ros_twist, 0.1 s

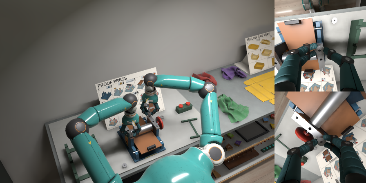R 470 -187 177, -1 -1 -100, 78 62 -1, 13, tips 0 -15 144, 12 15 146, -12 16 146. L 403 -16 162, -1 0 -100, 27 96 0, 14, tips 0 16 144, 12 -15 145, -12 -16 146. Base. Camera -372 443 1177, 65 -42 -63, -54 -84 0

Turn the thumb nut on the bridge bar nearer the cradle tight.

right_twist: {linear: {x: 0.000, y: -0.008, z: -0.006}, angular: {x: 0.04, y: -0.01, z: 0.01}}
right_gripper: {position: 0.000}
right_thumb: {thumb_x: 0.000, thumb_y: 0.000, thumb_z: 0.000}
right_index: {index_x: 0.000, index_y: 0.000, index_z: 0.000}
right_middle: {middle_x: 0.000, middle_y: 0.000, middle_z: 0.000}
left_twist: {linear: {x: 0.000, y: 0.000, z: 0.000}, angular: {x: 0.00, y: 0.00, z: 0.00}}
left_gripper: {position: 0.000}
left_thumb: {thumb_x: 0.000, thumb_y: 0.000, thumb_z: 0.000}
left_index: {index_x: 0.000, index_y: 0.000, index_z: 0.000}
left_middle: {middle_x: 0.000, middle_y: 0.000, middle_z: 0.000}
cmd_vel: {linear: {x: 0.000, y: 0.000}, angular: {z: 0.00}}
